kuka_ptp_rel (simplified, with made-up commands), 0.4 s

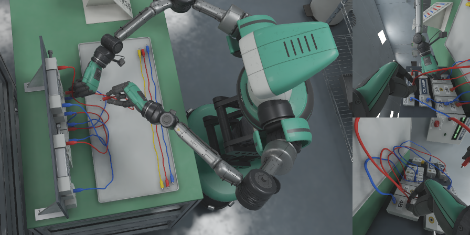R joints 112 40 -98 75 119 -22 -90, 761 -106 106, 85 5 -52, -1 100 8, 0, tips 14 35 125, 16 57 126, 6 44 66, -10 42 58, -22 41 53. L joints 144 39 -118 103 54 -12 15, 640 -7 243, 85 -16 -50, -3 93 -35, 0, tips 14 -36 125, 16 -58 126, 7 -45 65, -10 -42 58, -22 -41 53. Torso joints 158. Base. Camera 720 570 1592, -19 -33 -93, -97 20 13

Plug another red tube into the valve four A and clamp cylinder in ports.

R: PTP_REL {A1 0.00, A2 -0.11, A3 0.03, A4 -0.13, A5 0.01, A6 -0.05, A7 0.00}
R: GRIP(0.0)
R: SET_thumb({thumb_x 0.4, thumb_y 4.7, thumb_z -1.2})
R: SET_index({index_x 1.0, index_y -4.8, index_z -1.3})
R: SET_middle({middle_x 0.0, middle_y 0.0, middle_z -1.2})
R: SET_ring({ring_x 0.1, ring_y 0.5, ring_z -1.0})
